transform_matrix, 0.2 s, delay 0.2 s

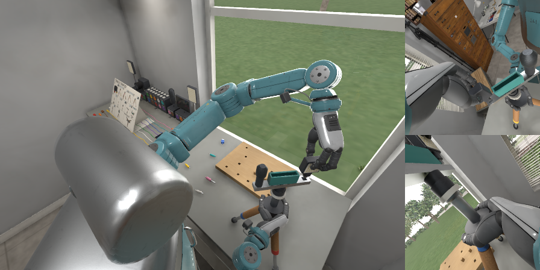R 421 228 233, 8 99 -9, 100 -9 -3, 35, tips 15 21 123, 24 74 124, 6 68 124. L 491 201 459, -2 1 -100, -14 99 1, 17, tips 15 -29 125, 24 -60 126, 6 -61 125. Base. Camera 215 -142 863, -4 76 -65, 100 0 -6
right matrix: 0.036 0.996 0.083 0.421 0.087 -0.086 0.993 0.228 0.996 -0.028 -0.089 0.233; gripper: 0.035; thumb: 0.015 0.021 0.123; index: 0.024 0.074 0.124; middle: 0.006 0.068 0.124
left matrix: -0.990 -0.137 -0.024 0.491 -0.138 0.990 0.010 0.201 0.023 0.014 -1.000 0.459; gripper: 0.017; thumb: 0.015 -0.029 0.125; index: 0.024 -0.060 0.126; middle: 0.006 -0.061 0.125
base: 0.000 0.000 0.000

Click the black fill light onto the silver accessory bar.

right matrix: 0.027 0.996 0.084 0.421 0.087 -0.086 0.992 0.228 0.996 -0.019 -0.089 0.232; gripper: 0.020; thumb: 0.013 0.034 0.121; index: 0.023 0.065 0.123; middle: 0.006 0.064 0.123
left matrix: -0.990 -0.139 -0.023 0.492 -0.140 0.990 0.008 0.201 0.022 0.012 -1.000 0.455; gripper: 0.002; thumb: 0.018 -0.047 0.119; index: 0.022 -0.050 0.123; middle: 0.006 -0.054 0.123
